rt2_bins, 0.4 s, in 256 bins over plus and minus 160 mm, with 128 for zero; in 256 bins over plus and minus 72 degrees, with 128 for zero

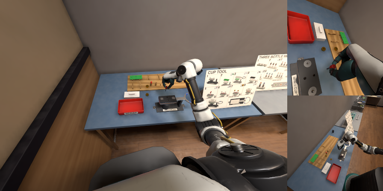R 499 -306 172, 0 0 -100, 79 61 0, 2, tips 15 34 124, 16 58 125, 7 44 64, -9 41 57, -21 41 52. Base. Head -15 50. Camera 65 -26 663, 62 -16 -77, -26 -97 0

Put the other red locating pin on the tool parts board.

0 198 128 105 128 128 101 255 128 128 128 128 128 128 128 129 127 128 130 127 128 128 128 128 128 128 128 128
